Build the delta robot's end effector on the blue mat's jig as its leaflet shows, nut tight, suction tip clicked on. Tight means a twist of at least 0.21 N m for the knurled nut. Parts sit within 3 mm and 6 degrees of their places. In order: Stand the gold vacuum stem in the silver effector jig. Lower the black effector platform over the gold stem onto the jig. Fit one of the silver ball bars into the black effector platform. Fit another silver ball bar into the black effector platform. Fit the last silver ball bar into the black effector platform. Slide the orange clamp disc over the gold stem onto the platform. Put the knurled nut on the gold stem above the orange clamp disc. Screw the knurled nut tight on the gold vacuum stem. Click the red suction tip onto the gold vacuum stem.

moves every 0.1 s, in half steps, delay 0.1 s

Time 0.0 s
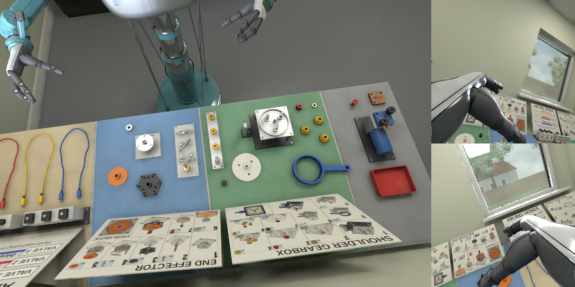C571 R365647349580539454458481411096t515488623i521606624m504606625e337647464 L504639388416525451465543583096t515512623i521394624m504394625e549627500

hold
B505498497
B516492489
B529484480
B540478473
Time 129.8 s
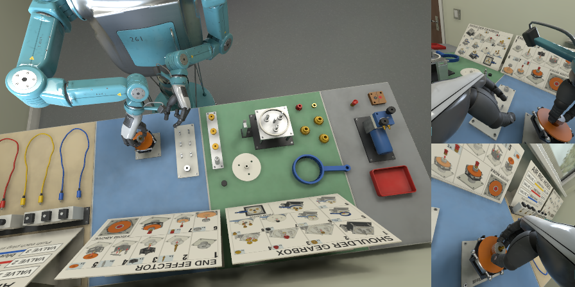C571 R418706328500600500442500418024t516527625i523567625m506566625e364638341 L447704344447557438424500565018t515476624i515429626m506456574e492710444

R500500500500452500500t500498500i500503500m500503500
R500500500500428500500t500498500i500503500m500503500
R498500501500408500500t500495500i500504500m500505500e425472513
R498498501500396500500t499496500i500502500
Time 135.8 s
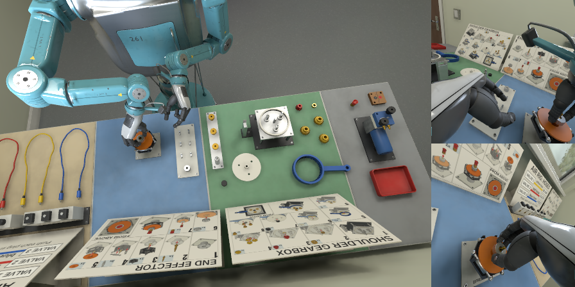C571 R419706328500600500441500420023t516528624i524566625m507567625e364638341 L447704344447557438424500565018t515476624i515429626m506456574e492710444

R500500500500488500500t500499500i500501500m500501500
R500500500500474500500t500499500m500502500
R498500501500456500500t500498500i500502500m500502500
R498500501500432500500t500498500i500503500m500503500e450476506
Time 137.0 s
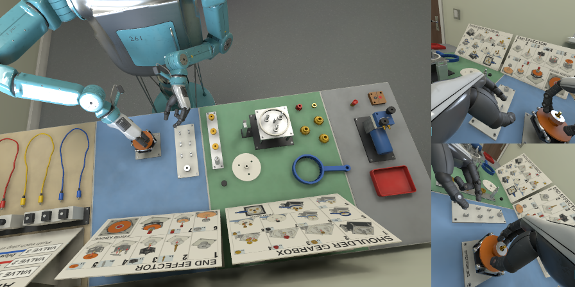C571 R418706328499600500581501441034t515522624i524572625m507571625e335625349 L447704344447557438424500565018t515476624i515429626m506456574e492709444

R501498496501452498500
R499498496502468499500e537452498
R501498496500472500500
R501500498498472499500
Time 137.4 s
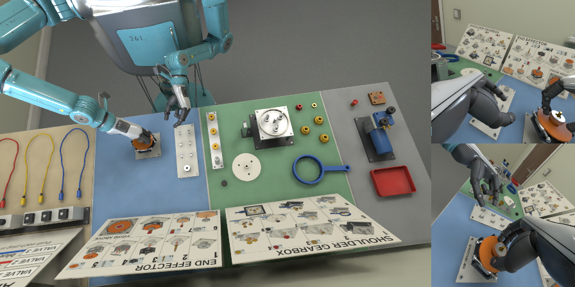C571 R418706328499600500596501472034t515522624i524572625m507571625e341613349 L447704345447557438424500565018t515476624i515429626m506456574e492709444

R502500499499472498500
R499502502500470500500
R498500501501468502500e475566499
R500500500501446502500e484586496
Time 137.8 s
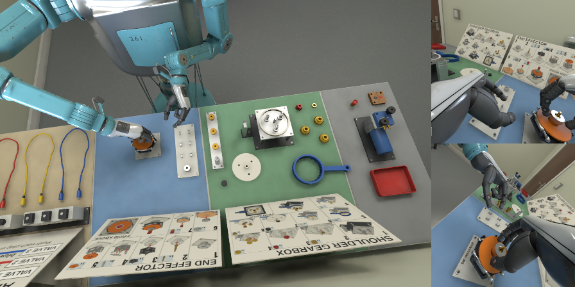C571 R418706328500600500600500493034t515522624i524572625m507571625e337620348 L447704344447557438424500565018t515476624i515429626m506456574e492710444

R499500498500422500500
R498500499499404498500
R500500500500394500500
R502500501500392500500
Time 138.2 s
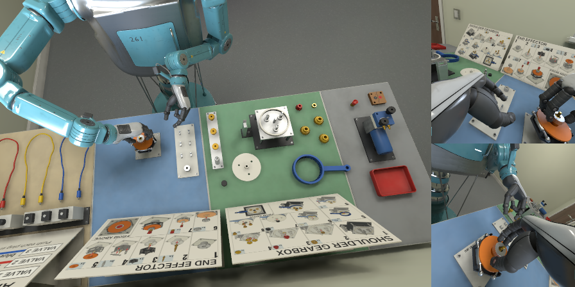C571 R418706327500600500588500548034t515522624i524572625m507571625e338636347 L447704344447557438424500565018t515476624i515429626m506456574e492710444

R502500499500396500500e595514476
R500502500501412502500t500505500i500495500m500495500
R500502500499434502500
R500502500499458502500t500505500m500495500
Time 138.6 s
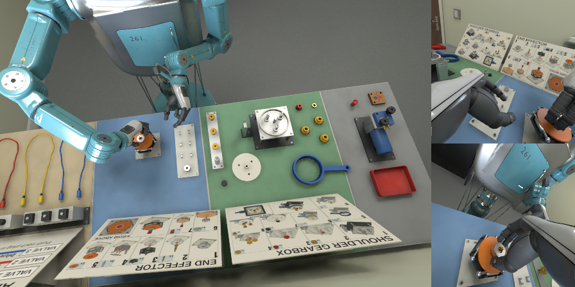C571 R418706328501600501538499593030t515524624i524569625m507569626e355641342 L447704344447557438424500565018t515476624i515429626m506456574e492709444

Rt500501500i499500500m500499500
Rt500506499i499499500m500498499
R500500500498500501500t501512497i499496499m500495498
Rt501516495i499493498m499493497
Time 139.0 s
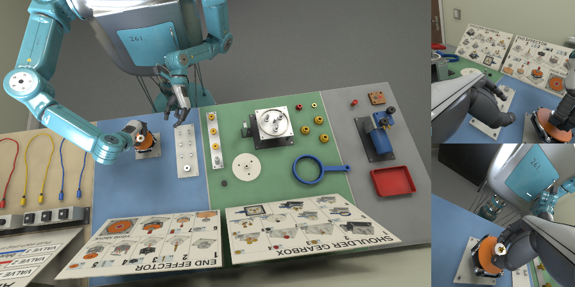C571 R418706328500600500526500597025t516526624i523567625m507567625e360641341 L447704344447557438424500565018t515476624i515429626m506456574e492710444

R500500500500502500500t501518494i499492497m499491496
R500500500500518500500t502523492i499490497m499488495
R500500500500538500500t502524492i499489497m500488495e466492503
R500500500500564500500t502525491i499488497m500486495
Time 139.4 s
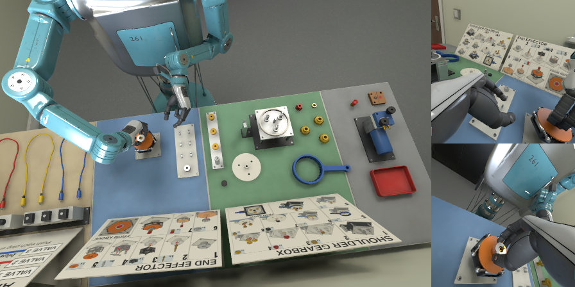C571 R418706327500600500534500594021t516529624i523565624m506566625e359641341 L447704344447557438424500565018t515476624i515429626m506456574e492710444

R500500500500584500500
R498500501500594500500e413486522
R498500501500598500500
R500500500500600500500e430468526
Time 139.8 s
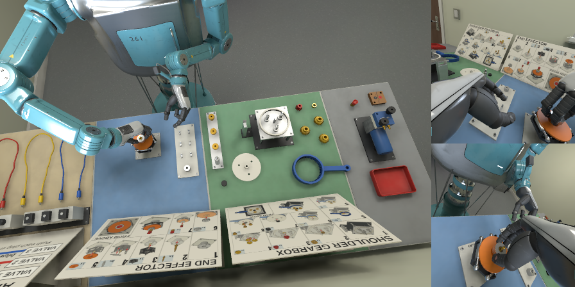C571 R418706327499600500581501558021t515529624i524564625m506566625e345639344 L447704344447557438424500565018t515476624i515429626m506456574e492710444

R500500500499596498500
R500500500499580498500
R500500500499564498500e488444510
R500502500500554500500e501450504
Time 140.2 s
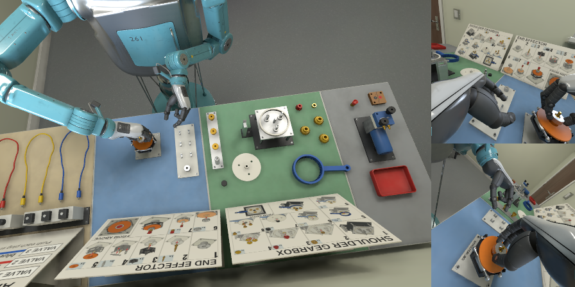C571 R418706328500600500600500499021t515529624i524564625m506566625e333631349 L447704344447557438424500565018t515476624i515429626m506456574e492710444

R498502501500552500500
R498502501502552499500
R500500500502554499500
R500502500500556500500
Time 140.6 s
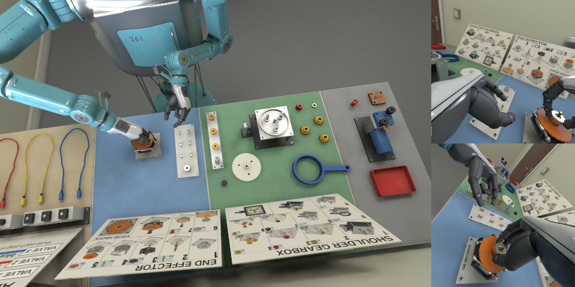C571 R418706328500600500593500463021t514529624i524564625m506566625e333624349 L447704344447557438424500565018t515476624i515429626m506456574e492710444

R500502500500566500500t505526490
R499502498501582502500
R499502498500596500500e540542481
R499500498498602501500
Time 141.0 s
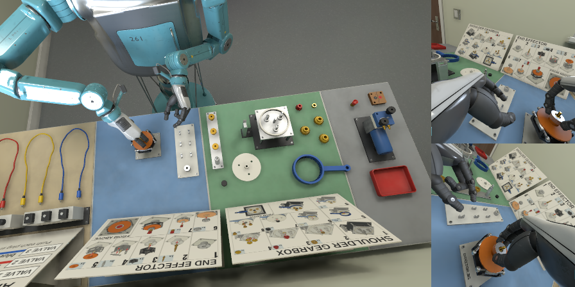C571 R418706328500600501563500422021t514529624i524564625m506566625e333632349 L447704344447557438424500565018t515476624i515429626m506456574e492710444

R499500498500600500500e575526471
R499502498501600502500t506525491i497488496m499486494
R498500499501588502500
R498500499501566502500t509525491
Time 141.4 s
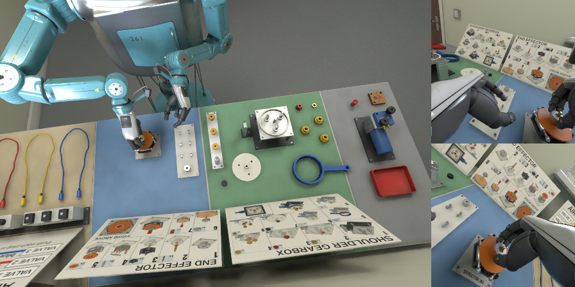C571 R419706328500600500497500400020t511530623i525564625m506566625e347639343 L447704345447557438424500565018t515476624i515429626m506456574e492710444

R496500499500542500500t512525491m499485494e538508494
hold
R496500501501506502500
Rt514526490
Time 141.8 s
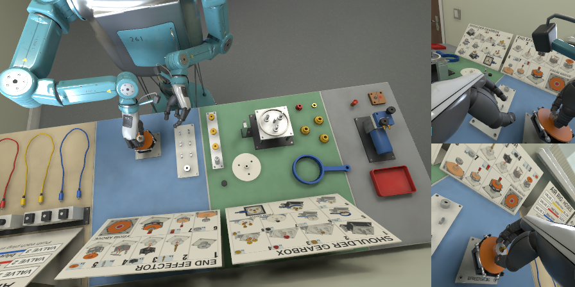C571 R419706328501600500473500404020t509529623i525563625m506566625e355641342 L447704344447557438424500565018t515476624i515429626m506456574e492710444

hold
R494500502500500500500t515526490 L502498499
R496502501500488500500 L514492498500496500500e518498489
R496502501501472502500t512520493i498491497m500488495 L532484497500492500500e534496480
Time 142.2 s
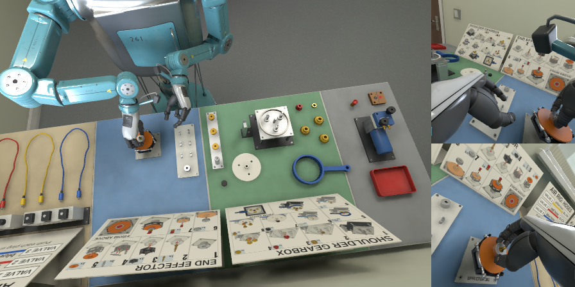C571 R419706328501600499474500403020t510529623i525564625m506566625e355641342 L448704344447557438424500565018t515476624i515429626m506456574e492710444

R496500499501464502500t503507499i499497499m500496499 L555472495500488500500e534496480
R496500499500462500500t498500500i500499500m500501500 L575464492500484500500e527496486
R498500501502462499500t497499500i500501500m500502500 L589460490500480500500e525496487
R498502501502464499500t497499499i500502500m500503500 L599462489500478500500e527494486
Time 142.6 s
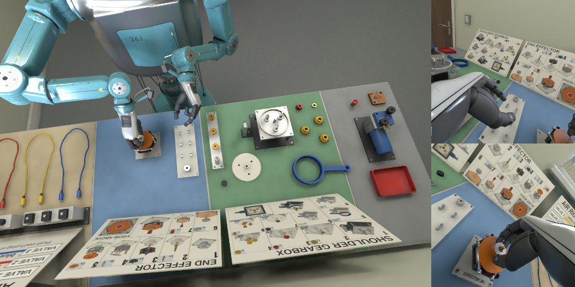C571 R418706328500600499500499400023t513527624i525565625m506567625e349639343 L460698343453557433418500557018t515476624i515429626m506456574e498709440

R500502500500476500500t498498499i500502500m500503500 L603464488500476500500e530492488
R500498500t499494500i500505500m500506500 L604468488499476498500e532490487
R500484500t502492500i499509500m500506500 L606472487499476498500e531490485
R500468500t504498501i499502500m500499500 L607474489500474500500e533490485
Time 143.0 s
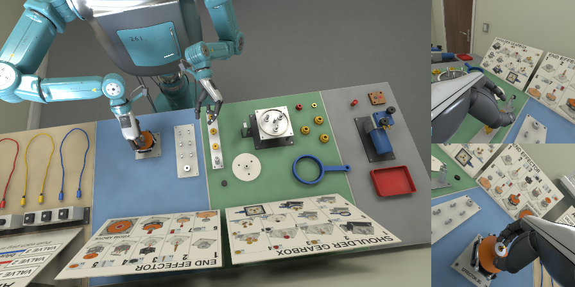C571 R418706328500600500513500401031t510524624i525569625m506572625e345638344 L482691340465557426410500543018t515476624i515429626m506456574e505707438

R501456496500504494500m500497500 L607472489500474500500
R501452489498510486500 L607474489500476500500
R502458483496514476500t501502500 L606474487500476500500
R500468479494516471500t501501500 L606474487499474498500e533484478
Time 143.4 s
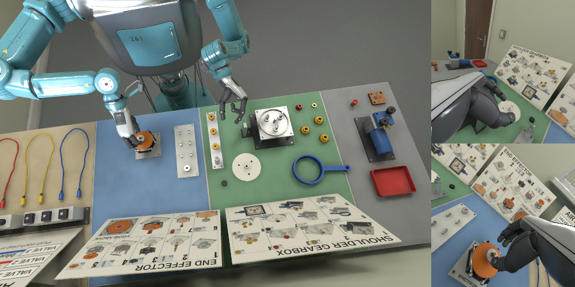C571 R419697326507600498509498400032t514523624i524570625m506570625e342634345 L506685338478557421404500527018t515476624i515429626m506456574e512705435

R500474479494518471500 L604474488499474498500e537482475
R502474479494520471500 L607474489500476500500
R502476479493520469500 L607474489500476500500
R502476479495520468500 L604474488499476498500
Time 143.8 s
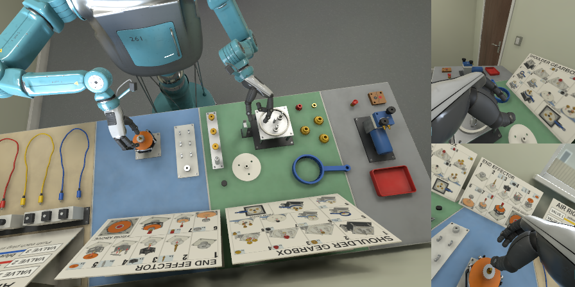C571 R420691321527596492494493400031t515523624i524570625m506570625e336636347 L529679335492557418400500509018t515476624i515429626m506456574e519702430

R503476481495518468500 L594476488499478498500e528478474
R503476481493518469500 L582480490500480500500e528478475
R503476481493520469500 L562486493500484500500
R502476479494520471500e487510506 L542490495500490500500
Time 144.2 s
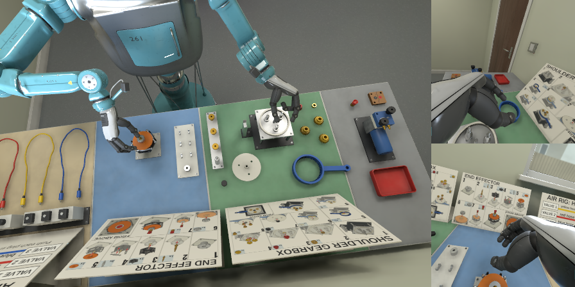C571 R421685317547587483479492403031t515523624i524570625m506570625e332639350 L548675332505557418400500494018t515476624i515429626m506456574e525698425

R502476479494520471500e491510505 L520494499
R503476481493518469500e493514506
R503478481493518469500e495518505 L500500500
R503478481494520471500e501518502
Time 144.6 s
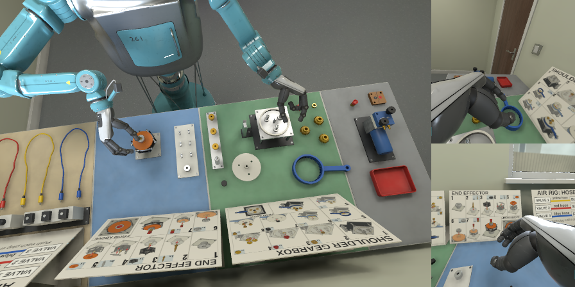C571 R422680312562574472464495407031t515523624i524570625m506570625e330641351 L552674332507557418400500491018t515476624i515429626m506456574e526696423

R503482482494518472500e504516501
R504482484496514476500
R503488489496510485500
R502492493497506490500
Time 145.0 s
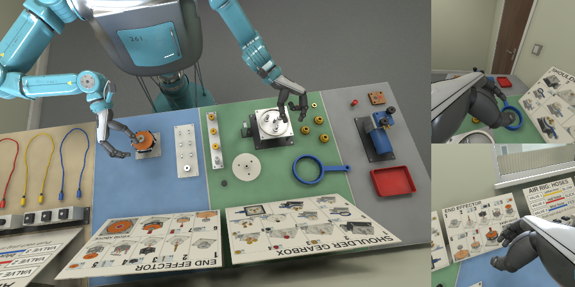C571 R423675308570560462453499412031t515523624i524570625m506570625e330645351 L552674332507557418400500491018t515476624i515429626m506456574e526696423

R503496497498504494500
hold
R500500500
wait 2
B499503500
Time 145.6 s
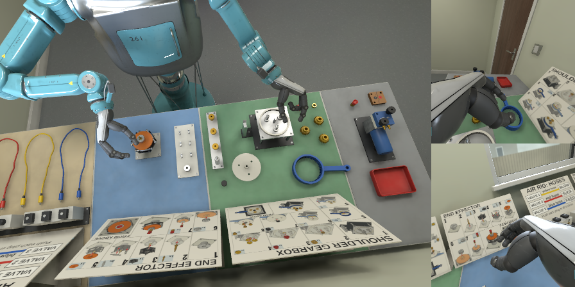C571 R424674307571557459450500413031t515523624i524570625m506570625e330646351 L552674332507557418400500491018t515476624i515429626m506456574e526696423

B498510499
B496521498
B494532496
B493542495
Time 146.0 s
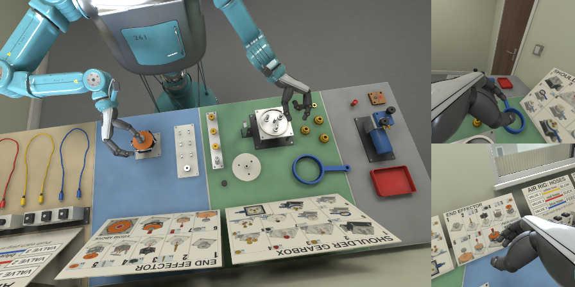C571 R429674310571557459450500413031t515523624i524570625m506570625e334646353 L557674334507557418400500492018t515476624i515429626m506456574e530696425

B491551495
B490557494
B489561493
B489563493
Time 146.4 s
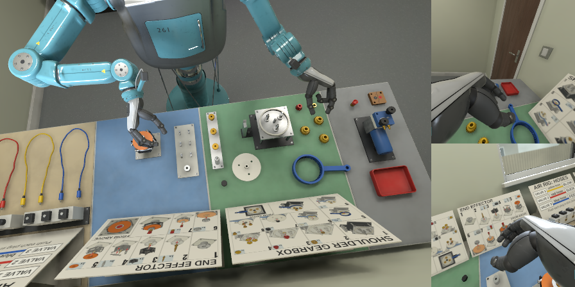C571 R449674318570557458448500414031t515523624i524570625m506570625e353646362 L577674340505557418400500494018t515476624i515429626m506456574e550696430

B489564493
B489562493
B490559494
B491553494
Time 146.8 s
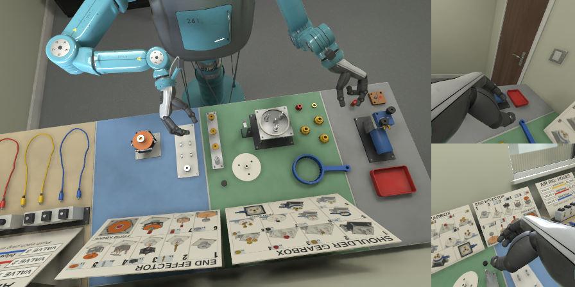C571 R473674327569557456447500415031t515523624i524570625m506570625e378646374 L602674346503557418400500496018t515476624i515429626m506456574e577696438

B492546495
B493537496
B495527497
B497516498
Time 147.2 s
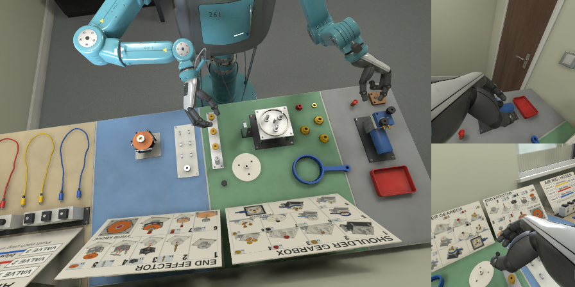C571 R489674334568558455445500416031t515523624i524570625m506570625e397646382 L618674351502557418400500497018t515476624i515429626m506456574e596696443

B499506499
hold
hold
hold
